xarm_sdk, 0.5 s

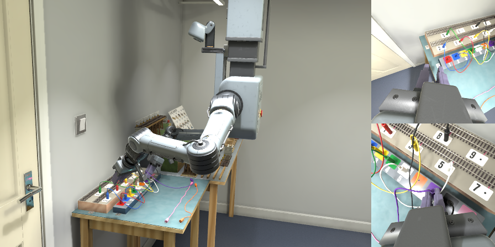R 503 -110 59, 37 38 -85, 71 -70 0, 10. L 467 339 197, 56 -32 -76, -49 -87 0, 22. Base. Camera -160 1652 735, 24 -95 -20, -97 -25 3
right.set_servo_cartesian([502.6, -110.2, 58.9, -179.7, -31.9, 45.3])
right.set_gripper_position(94)
left.set_servo_cartesian([467.0, 339.0, 196.8, 179.9, -40.1, -29.4])
left.set_gripper_position(203)
base.move(0.0, 0.0, 0.0)

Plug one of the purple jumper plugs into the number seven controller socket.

right.set_servo_cartesian([497.9, -112.5, 39.3, -179.5, -30.5, 45.7])
right.set_gripper_position(4)
left.set_servo_cartesian([466.7, 339.0, 196.7, 179.9, -40.1, -29.4])
base.move(-0.1, 0.2, 0.0)
